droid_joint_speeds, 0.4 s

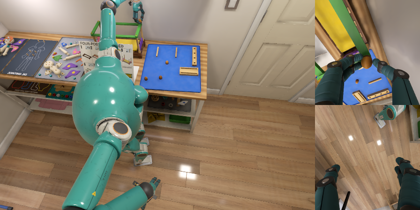R joints 65 134 -113 144 69 -36 -22, 112 -456 64, 1 1 -100, 64 77 1, 126, tips 0 -75 146, 12 74 147, -12 74 147. L joints 27 112 -44 48 -55 85 -5, 252 778 248, 1 -1 -100, 75 66 0, 22, tips 0 20 145, 12 -19 146, -12 -20 147. Torso joints 472. Base. Camera 195 -501 1024, 5 51 -86, 98 -19 -5

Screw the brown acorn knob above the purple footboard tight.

[0.00, 0.00, 0.00, 0.00, 0.00, 0.00, 0.00, 0.00, 0.000, 0.000, 0.000, 0.000, 0.000, 0.000, 0.000, 0.000, 0.000, -0.08, 0.03, 0.01, 0.03, 0.06, -0.03, 2.12, 0.78, 0.000, 0.004, 0.000, 0.000, -0.004, 0.000, 0.000, -0.003, 0.000, 0.000, 0.000, 0.000, 0.000]
